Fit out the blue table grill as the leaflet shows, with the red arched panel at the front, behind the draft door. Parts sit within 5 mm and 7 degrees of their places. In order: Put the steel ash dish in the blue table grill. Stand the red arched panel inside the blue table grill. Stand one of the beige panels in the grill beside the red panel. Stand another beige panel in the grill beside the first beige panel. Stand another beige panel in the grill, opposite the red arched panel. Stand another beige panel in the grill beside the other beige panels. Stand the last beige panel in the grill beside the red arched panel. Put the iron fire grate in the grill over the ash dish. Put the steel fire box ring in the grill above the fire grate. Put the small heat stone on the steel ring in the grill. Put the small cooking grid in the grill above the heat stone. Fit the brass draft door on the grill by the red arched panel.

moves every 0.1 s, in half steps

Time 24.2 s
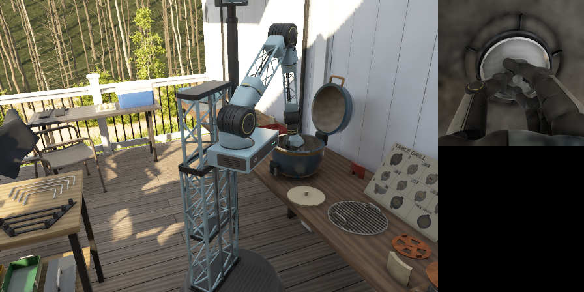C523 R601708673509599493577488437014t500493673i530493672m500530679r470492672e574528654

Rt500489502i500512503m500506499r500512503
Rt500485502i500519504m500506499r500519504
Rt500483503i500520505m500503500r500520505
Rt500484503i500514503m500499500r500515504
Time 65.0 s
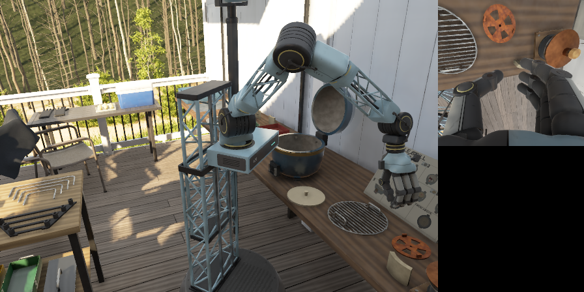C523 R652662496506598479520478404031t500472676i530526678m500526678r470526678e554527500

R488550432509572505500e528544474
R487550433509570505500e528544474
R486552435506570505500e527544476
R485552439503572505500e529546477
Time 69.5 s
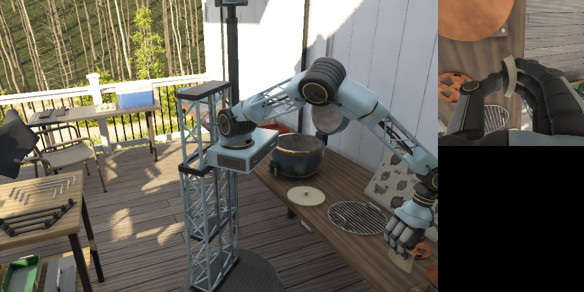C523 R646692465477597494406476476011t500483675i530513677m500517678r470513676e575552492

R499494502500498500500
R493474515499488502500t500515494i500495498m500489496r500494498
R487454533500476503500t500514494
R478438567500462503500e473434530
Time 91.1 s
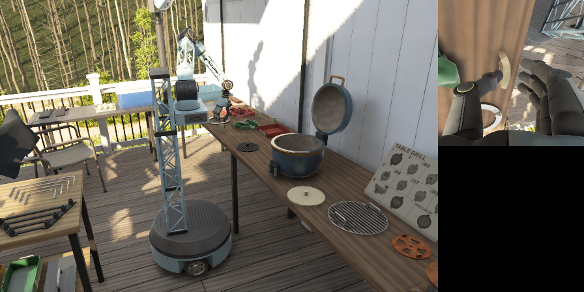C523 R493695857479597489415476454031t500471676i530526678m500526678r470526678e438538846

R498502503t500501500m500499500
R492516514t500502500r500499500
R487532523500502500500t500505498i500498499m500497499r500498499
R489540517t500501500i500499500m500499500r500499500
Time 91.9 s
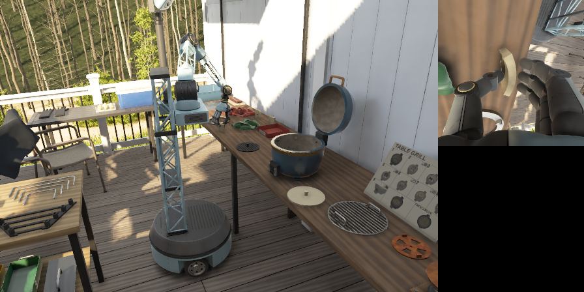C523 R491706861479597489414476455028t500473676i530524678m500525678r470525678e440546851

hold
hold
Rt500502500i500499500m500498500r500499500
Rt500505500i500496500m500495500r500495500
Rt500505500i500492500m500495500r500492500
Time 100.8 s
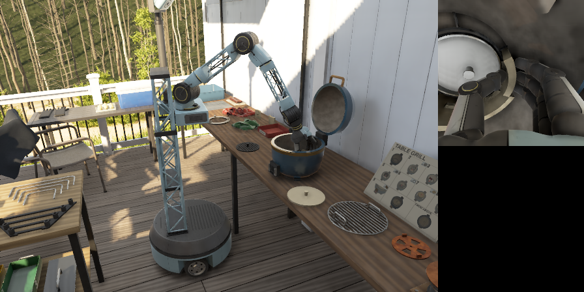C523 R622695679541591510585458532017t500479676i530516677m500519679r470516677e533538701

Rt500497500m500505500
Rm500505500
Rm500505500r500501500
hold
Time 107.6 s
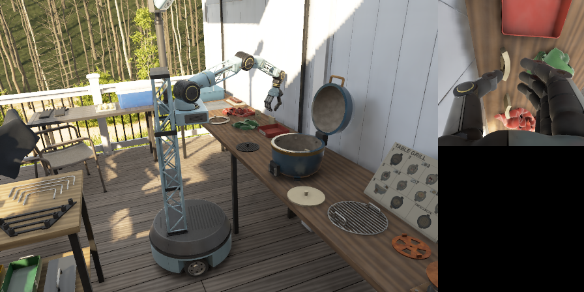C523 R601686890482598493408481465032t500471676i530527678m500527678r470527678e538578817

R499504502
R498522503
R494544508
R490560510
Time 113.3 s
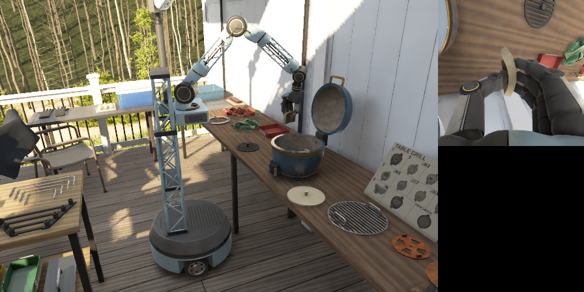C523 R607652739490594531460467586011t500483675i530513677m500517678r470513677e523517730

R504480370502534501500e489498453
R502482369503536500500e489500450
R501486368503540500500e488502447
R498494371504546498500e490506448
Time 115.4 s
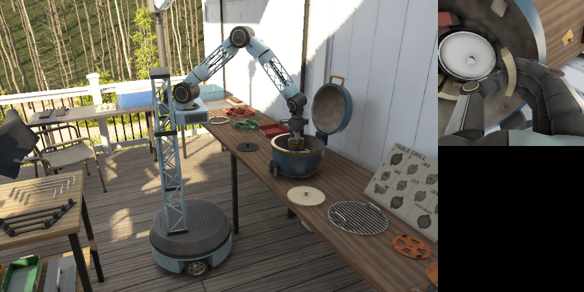C523 R607679691513592538517461590011t500482675i530513677m500517678r470513677e529531704

R500552497507498498500
R498546496507498498500
R497538500507500498500
R499532502506500499500
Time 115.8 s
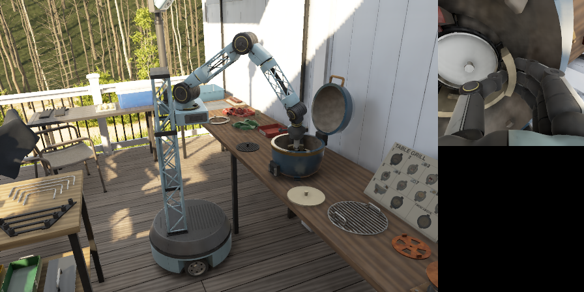C523 R607689691513590542516456588011t500482675i530513676m500516678r470513677e532538698

R500524503
R500522503
R499518502
R500518500497500500500
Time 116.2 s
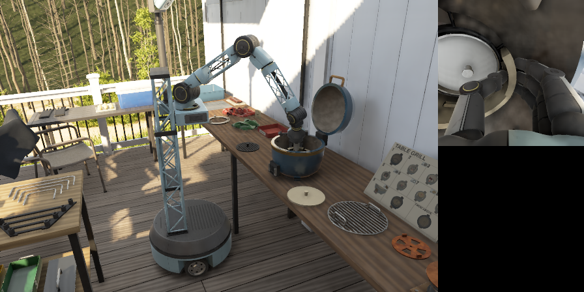C523 R607694691513589543516455588011t500482675i530513676m500517678r470513677e534542695

R501514498496500502500
R502508497495500503500t500509497i500497499m500493498
Rt500503499i500499500m500497499r500499500
Rt500499500i500501500m500501500r500501500
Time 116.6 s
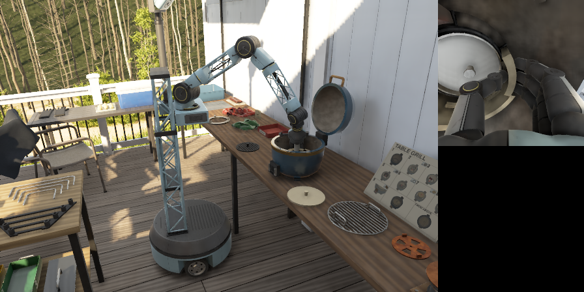C523 R608695690512591541517458589011t500482675i530513677m500517678r470513677e535543697

hold
Rt500499500i500501500m500501500r500501500
Ri500501500m500501500r500501500
Rt500497500i500503500m500503500r500503500
Rm500504500r500503500
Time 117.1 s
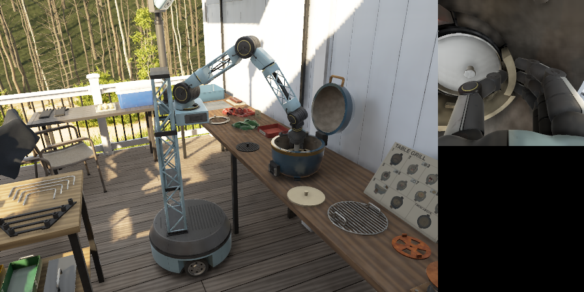C523 R607695690512591541517458589015t500480676i530515677m500519678r470515677e535543697

hold
hold
R500500503m500503500
R502500504504500501500
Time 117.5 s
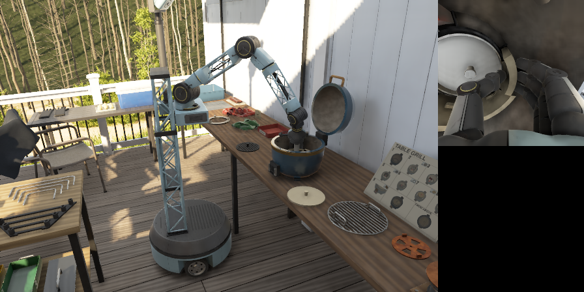C523 R607695690512590541517457589019t500478676i530517677m500520678r470517677e535543696

R502500504510500500500
R503500505514500501500m500503500
R503500505519498502500m500503500
R505500507520498501500
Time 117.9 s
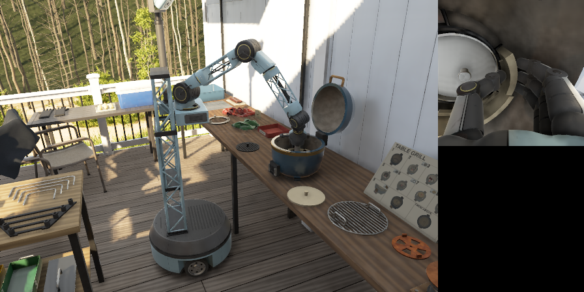C523 R608695692510585552516447583020t500478676i530518677m500521678r470518677e535548691

R503500505521498499500
R502496507521500499500e499528469
R503492505520500498500
R500484500508500499500
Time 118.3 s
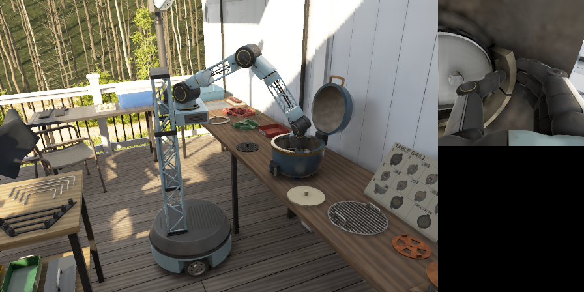C523 R609694693511576564515435575021t500477676i530518677m500521678r470518677e535553684

R499474492497500500500t500501500
R498478493
hold
Rm500504501
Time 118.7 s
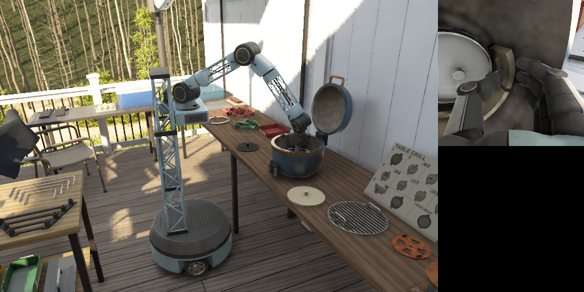C523 R609691691511578562515437576020t500478676i530518677m500521677r470518677e533551685

hold
hold
R499472489489500501500t500499500i500501500m500504501r500501500
R496442476476500504500
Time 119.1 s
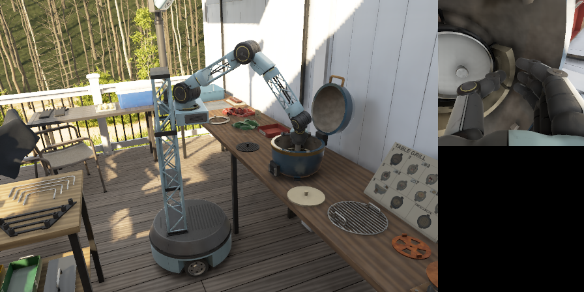C523 R609687689510581558516441579023t500478676i530518677m500524678r470518677e533549686

R494408472471500505500t500495499i500506500m500504500r500507500
R495392478472500506500t500494500i500507501r500508501e472412577
R491382493475498503500m500501500e461406581
R486382514477498497500i500504501e446406577
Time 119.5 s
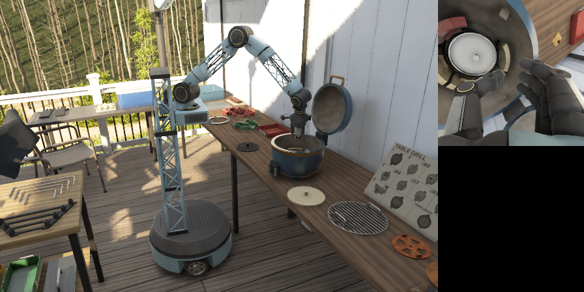C523 R607668686508590543517456588030t500473675i530524677m500527678r470525678e526530701

R480394535478506495500e436406580
R477410548480518497500r500501500e433412584
R477422561483524496500e430420588
R474428571484526495500
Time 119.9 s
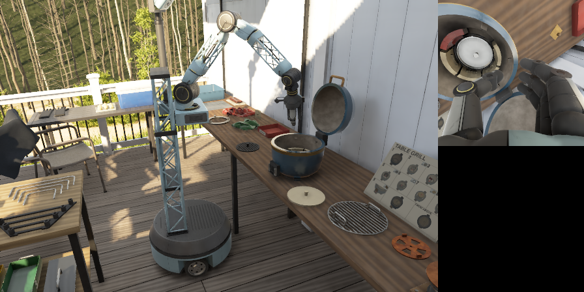C523 R602646697517595526527470591031t500472676i530526678m500526678r470526678e512511718

R472432580483528492500
R475436590487532490500
R477442599492532488500
R479450603496532486500e410456551
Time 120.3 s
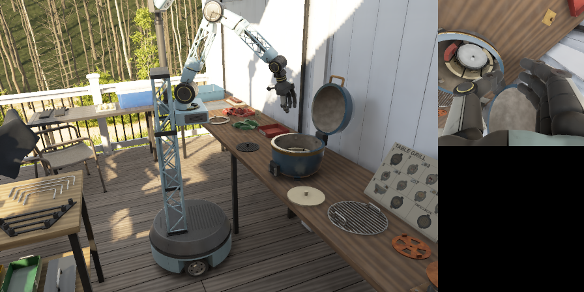C523 R596633717529595513546474585031t500472676i530526678m500526678r470526678e493498736

R482456606500530484500e418464539
R484462607504528485500
R487468610507528488500
R489474614510526487500
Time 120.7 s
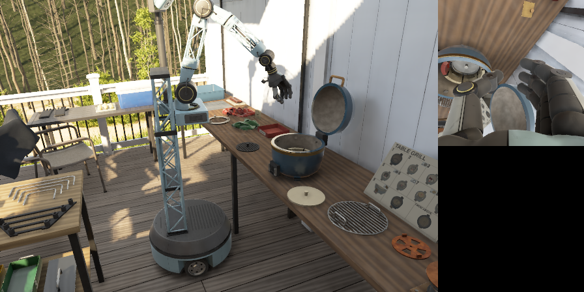C523 R593625740541591508561466572031t500472676i530526678m500526678r470526678e477491744

R492478616514524488500
R492482619517524488500
R494486623520524491500
R494490626523522493500
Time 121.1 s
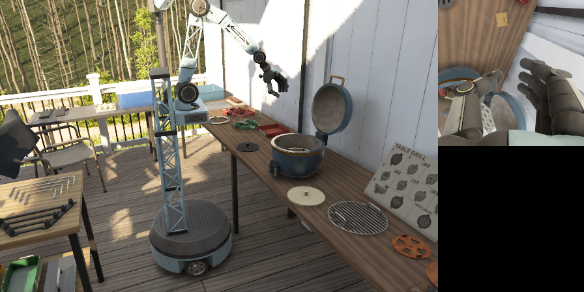C523 R592622763549587510568455557031t500472676i530526678m500526678r470526678e469489750

R496496627525520494500
R499500630527520496500
R498502634525520497500
R500506635526518500500
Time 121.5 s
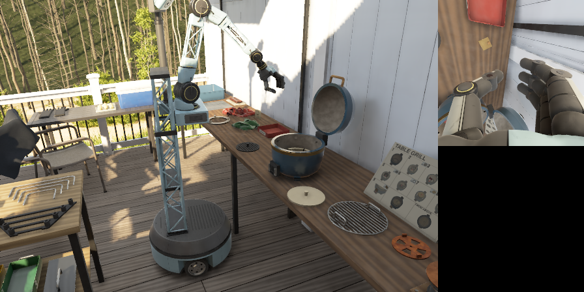C523 R592622794554582518575443535031t500472676i530526678m500526678r470526678e469490757

R499512640526516503500
R501518636523516506500
R501518634523516506500
R499522632522514507500
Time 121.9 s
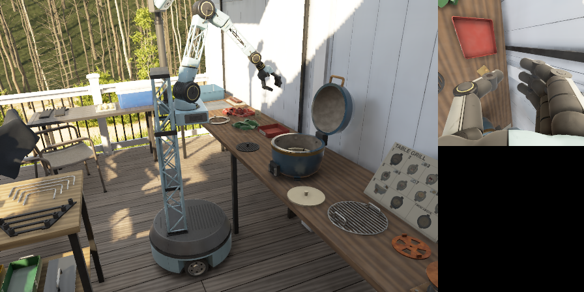C523 R592626824553581526581443515031t500472676i530526678m500526678r470526678e475493770

R502526629519512508500
R502530629517512511500
R501534631514512511500
R499538630513512510500
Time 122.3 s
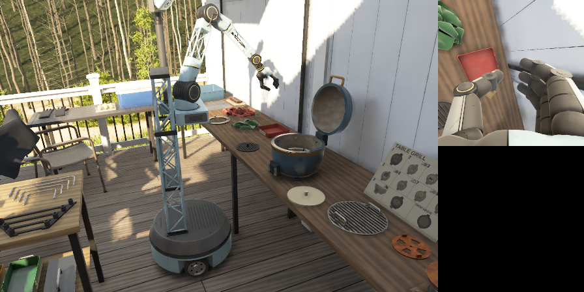C523 R592633852549582530586449501031t500472676i530526678m500526678r470526678e480500787

R499542627510512510500
R498544624508512512500
R494548626504510511500
R494552623503508510500e491572611
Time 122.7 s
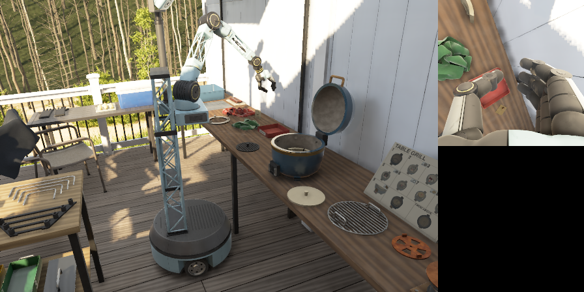C523 R591642876544585530589456492031t500472676i530526678m500526678r470526678e482512810

R491554623498506509500e490580609
R491558621494498508500e495584599
R489562617488490506500e500590590
R486568614486486504500e504596585
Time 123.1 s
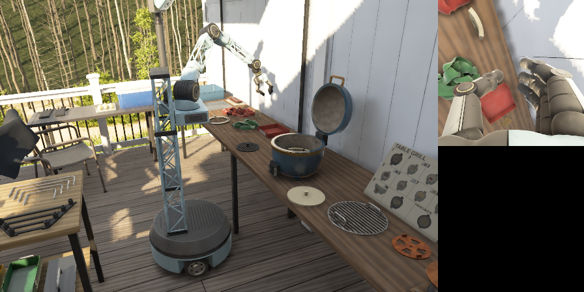C523 R589654902538589525592462495031t500472676i530526678m500526678r470526678e480531832

R483572612485486506500
R482574606485486506500e519604566
R479578601484486508500e538600546
R475580592484484508500e558598531
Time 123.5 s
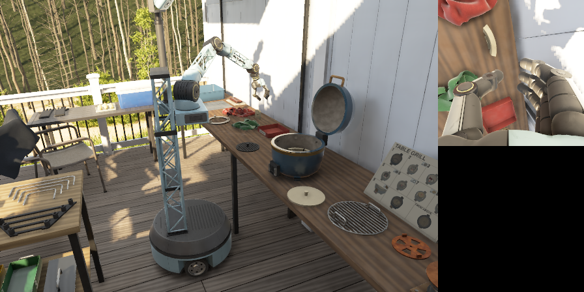C523 R584673928530594516594468511031t500472676i530526678m500526678r470526678e484554847

R474582584484482508500e564602523
R474584571485480506500e548608526
R475584560485480506500e530612524
R481566536492480504500
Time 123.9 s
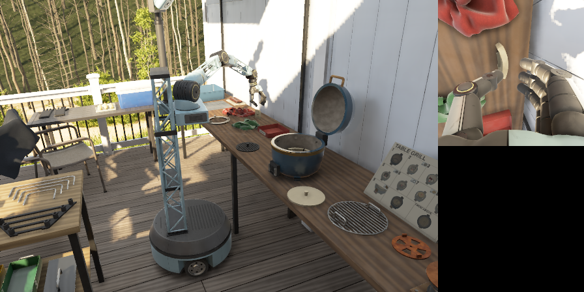C523 R578691942524597507593475528031t500472676i530526678m500526678r470526678e495578852

R492542517498484503500
R498516503
hold
hold
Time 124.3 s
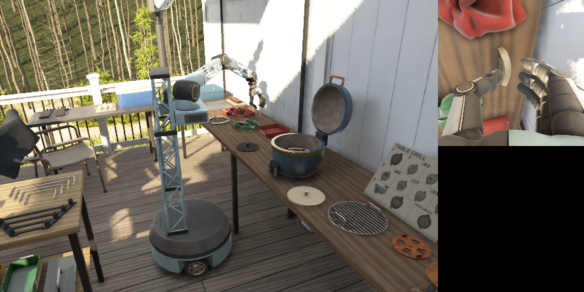C523 R577695943522597508591476533031t500472676i530526678m500526678r470526678e496584853

hold
hold
hold
R502520494
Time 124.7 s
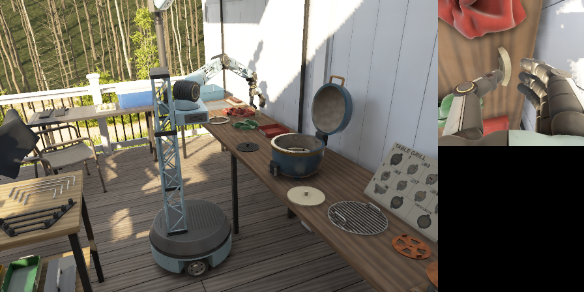C523 R577695943522597508591476533031t500472676i530526678m500526678r470526678e496583853

R505540491t500501500i500499500m500498500r500498500
R505548491t500502500r500499500
R502538497t500506498i500497499m500497499r500497499
R501528498t500501500i500499500m500499500r500499500
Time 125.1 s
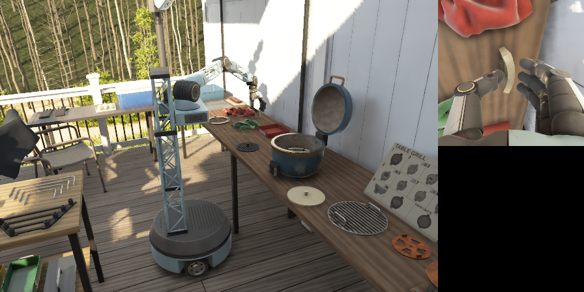C523 R578703942522597508591476533027t500474675i530525678m500524678r470525678e498588853

R501522498
R501514498
hold
hold
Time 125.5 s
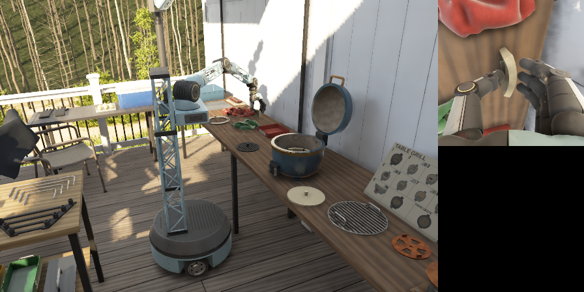C523 R578707942522597508591476533027t500474675i530525678m500524678r470524678e498590854

Rt500501500i500499500m500498500r500499500
Rt500504500i500495500m500495500r500495500
Rt500508500i500492500m500495500r500492500
Rt500504500i500495500m500495500r500495500
Rt500504500i500495500m500495500r500495500
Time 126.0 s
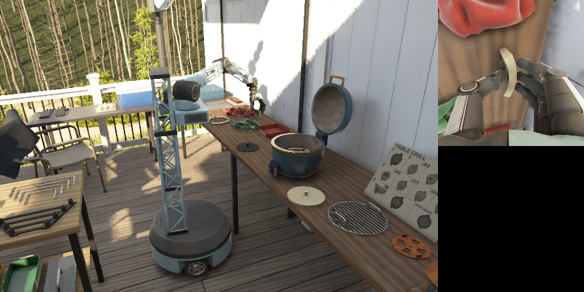C523 R578706942522597508591476533017t500479675i530518678m500519678r470518678e498590854

Rt500504500i500496500m500495500r500496500
Rt500506498i500497499m500497499r500497499
Rt500515494i500494497m500493497r500494497
R500498500t500520490i500491496m500489495r500491496
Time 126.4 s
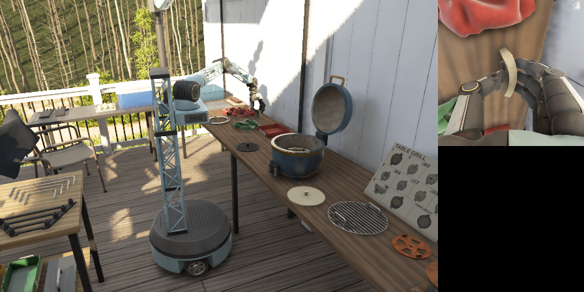C523 R578707942522597508591476533012t500482675i530514677m500517678r470514677e498590854

R500486500t500517492i500493497r500493497
R500470500t500517493i500493498m500488496r500492498
R498448499
R498436499
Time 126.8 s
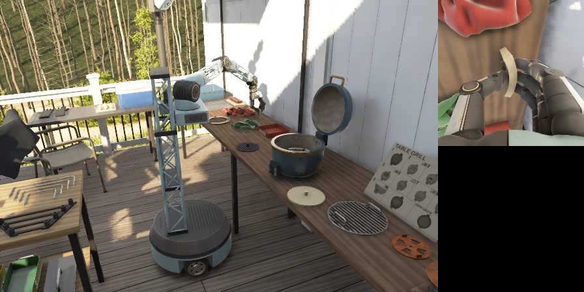C523 R578701942522597508591476533011t500483675i530513677m500517678r470513677e497586853

R500440500
R501454498t500515493i500494498m500489496r500494497
R501476498t500514494i500495498m500490496r500495498
hold
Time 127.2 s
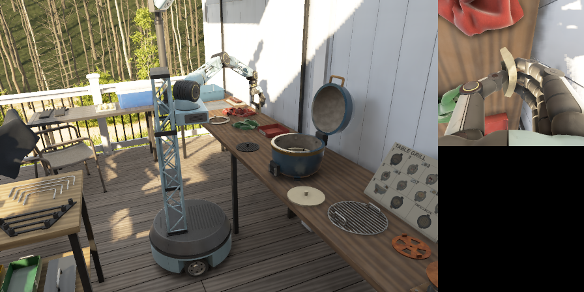C523 R578691942522597509591476533011t500483675i530513677m500517678r470513677e497580852

Rt500513494
Rt500513495i500496499m500491497
R500494497
R500472490
